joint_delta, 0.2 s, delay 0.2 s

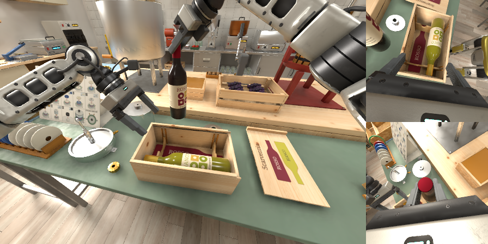R joints 106 12 -72 55 -80 72 -10, 605 33 385, 37 59 -71, 84 -54 -1, 30. L joints 74 48 -58 102 -69 84 -44, 430 112 216, -8 -62 -78, -99 13 0, 104. Torso joints 406. Base. Camera 127 1 451, 78 1 -63, 1 -100 0

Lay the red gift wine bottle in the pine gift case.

R533586560561578604422470 L432448598417649402423500 B500500500
